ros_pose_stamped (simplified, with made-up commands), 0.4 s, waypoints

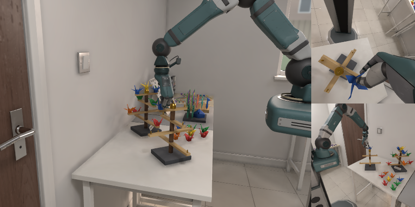R 555 119 269, 40 -43 -81, -61 54 -58, 4, tips 15 33 124, 16 60 125, 7 44 72. Base. Camera 108 1005 506, 47 -85 -23, -87 -49 3
pose: {position: {x: 0.5547, y: 0.1191, z: 0.2693}, orientation: {x: -0.383, y: 0.872, z: -0.289, w: 0.100}}
gripper: {position: 0.0042}
thumb: {thumb_x: 0.0150, thumb_y: 0.0331, thumb_z: 0.1244}
index: {index_x: 0.0156, index_y: 0.0605, index_z: 0.1252}
middle: {middle_x: 0.0066, middle_y: 0.0441, middle_z: 0.0716}
base: {forward: 0.0000, left: 0.0000, turn_left: 0.000}

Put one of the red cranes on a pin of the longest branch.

pose: {position: {x: 0.5534, y: 0.1207, z: 0.2712}, orientation: {x: -0.383, y: 0.872, z: -0.289, w: 0.100}}
gripper: {position: 0.0060}
thumb: {thumb_x: 0.0149, thumb_y: 0.0318, thumb_z: 0.1244}
index: {index_x: 0.0154, index_y: 0.0610, index_z: 0.1253}
middle: {middle_x: 0.0066, middle_y: 0.0441, middle_z: 0.0735}
